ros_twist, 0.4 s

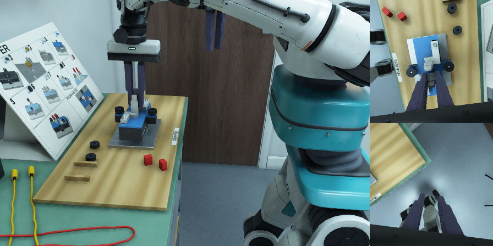R 301 -302 209, 0 0 -100, -66 -75 0, 31. L 499 -42 108, 0 0 -100, 100 4 0, 17. Base. Camera 278 780 469, 9 -89 -45, -99 -11 3

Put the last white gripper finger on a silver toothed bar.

right_twist: {linear: {x: 0.000, y: 0.000, z: 0.000}, angular: {x: 0.00, y: 0.00, z: 0.00}}
right_gripper: {position: 0.031}
left_twist: {linear: {x: 0.000, y: 0.000, z: -0.012}, angular: {x: 0.00, y: 0.00, z: 0.01}}
left_gripper: {position: 0.000}
cmd_vel: {linear: {x: 0.000, y: 0.000}, angular: {z: 0.000}}
